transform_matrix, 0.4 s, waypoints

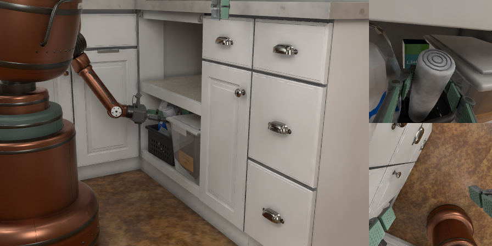R 710 24 721, 0 0 -100, 0 -100 0, 138. L 360 652 231, 88 44 -18, 42 -90 -15, 58. Camera 957 -1306 772, -25 93 -27, 97 26 1
right matrix: 1.000 0.001 -0.001 0.710 0.001 -1.000 -0.001 0.024 -0.001 0.001 -1.000 0.721; gripper: 0.138
left matrix: 0.230 0.417 0.879 0.360 -0.060 -0.896 0.440 0.652 0.971 -0.154 -0.181 0.231; gripper: 0.058

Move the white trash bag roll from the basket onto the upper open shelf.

right matrix: 1.000 0.001 0.000 0.710 0.001 -1.000 -0.001 0.024 0.000 0.001 -1.000 0.721
left matrix: 0.130 0.600 0.790 0.299 -0.201 -0.764 0.613 0.561 0.971 -0.239 0.022 0.327; gripper: 0.048
